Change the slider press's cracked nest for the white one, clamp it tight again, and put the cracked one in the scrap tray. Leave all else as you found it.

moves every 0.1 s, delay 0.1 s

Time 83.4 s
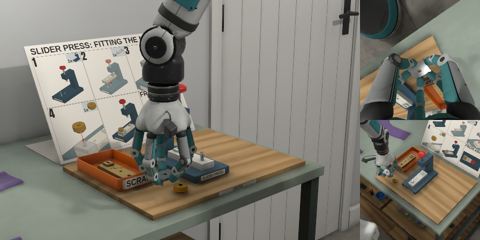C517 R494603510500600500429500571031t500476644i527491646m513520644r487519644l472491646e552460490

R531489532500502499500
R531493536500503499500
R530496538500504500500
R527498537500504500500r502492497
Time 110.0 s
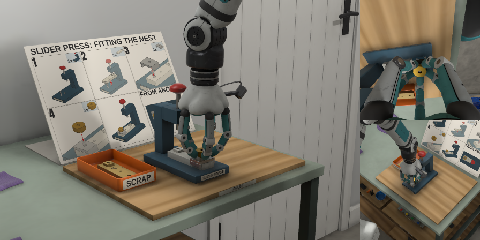C517 R513604541499600502454501411023t500481646i519493646m512515646r488517645l481495646e562457507

R501498500499554501500
R501499500499554501500
R501499500499554502500
R501499500499553502500
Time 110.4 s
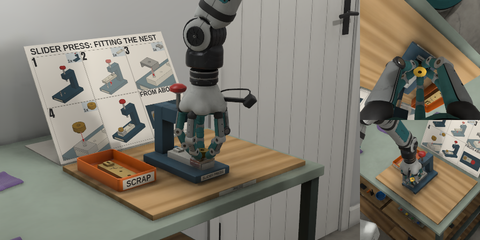C517 R513604541499600502404499471023t500481646i519493646m512515646r488517645l481495646e562457507

R501499500499553501500
R501499500499554501500
R501499500499554501500
R501499500499554502500
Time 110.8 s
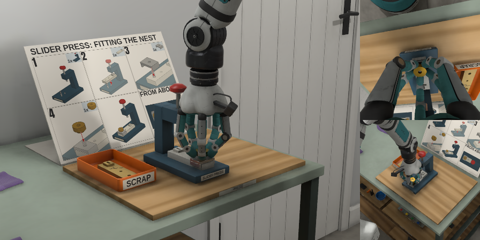C517 R513604541499600502412498547023t500481646i519493646m512516646r488517645l481495646e562457507

R501499500499554502500
R501499500499554501500
R501499500499553501500
R501499500499553501500
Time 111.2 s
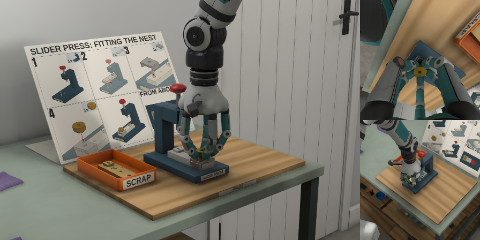C517 R513604541499600502472498596023t500481646i519493646m512516646r488517645l481495646e562457507

R502499500499554501500
R502499500499554501500
R501499500500554502500
R501499500500554501500m491491493l512501494
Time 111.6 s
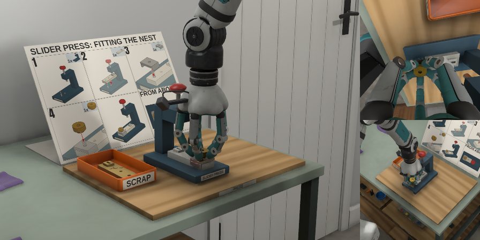C517 R513604541499600502548499588023t500481646i519493646m512515646r489517645l481495646e562457507

R501499500499551501500t500506497i492503496m493492495r504494497l510501496
R502499500500533502500t500502499i497501499m497497498r502498499l504500499
R502498499502513503500t500499500i501500500m501500500r500501500l499500500
R502499499503503503500m501501500
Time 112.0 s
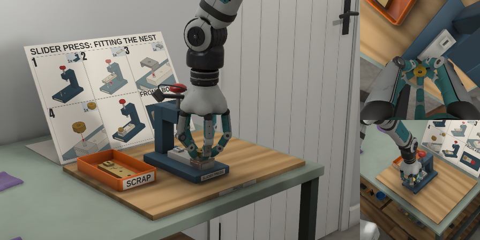C517 R513604541498600503589501546024t500480646i520492646m512515646r489517645l480495647e562457507

R501499499503500503500t500499500m500501500r499501500
R501499499503500502500i500500499m500501500l499500500
R501499500503497502500t500498500i502499500m501502500r498502500l497499500
R502499500503480500500t500495500i506498500m503506500r496504500l493497500
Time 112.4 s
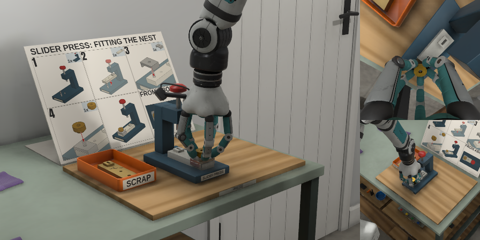C517 R513604540494600507589502545027t500479646i522492646m514517647r488518646l479495646e563455506

R502499500504460498500t500494500r496505501l494497500
R501499500504449496500i504500500r497503501l496497500
R500499500504447496500i501500500m501502500
R501499500504447496500
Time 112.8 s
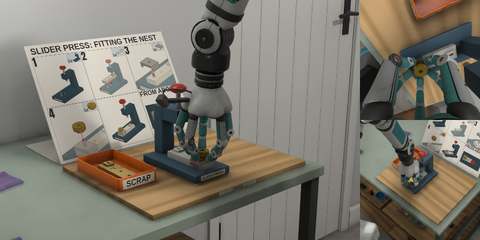C517 R513603540493599508549496587039t500473646i527491646m517522647r484522646l474492646e563455506

R501499500504447496500
R501499501504447495500
R501499501504447495500
R501499500504447496500
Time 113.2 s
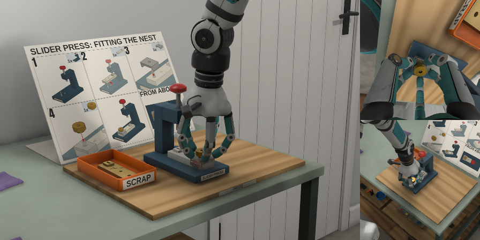C517 R513603540493599509473490596039t500472646i527491646m517523647r484522646l473492646e563455506

R501499500504447496500
R501499500504447495500
R501499500504447495500
R501500500504446496500
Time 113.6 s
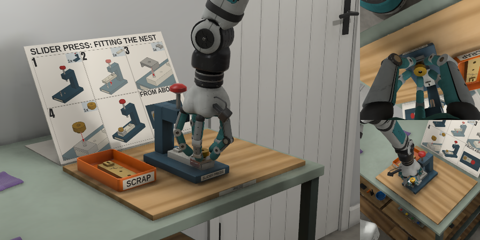C517 R513603540493599509413490548039t500472646i527491646m517523647r484522646l473492646e563455506

R501499500504446496500
R501499500504447495500
R501499500504447495500
R501500500504447496500
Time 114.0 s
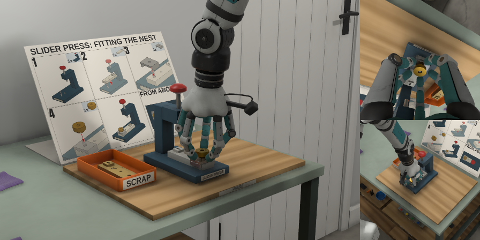C517 R513603540493599509404496472039t500472646i527491646m517523647r484522646l473492646e563455506

R501499500504447496500
R501499500504447495500
R501499500504447495500
R501499500504447496500
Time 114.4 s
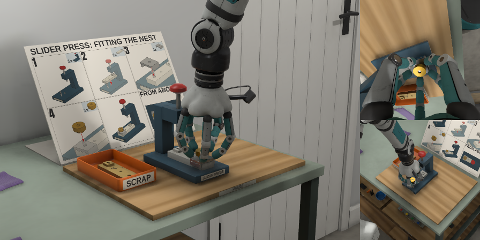C517 R513603540493599509452504412039t500472646i527491646m517523647r484522646l473492646e563455506

R501499500504447496500
R501499500504446496500
R501499500504449496500
R501499500502467497500
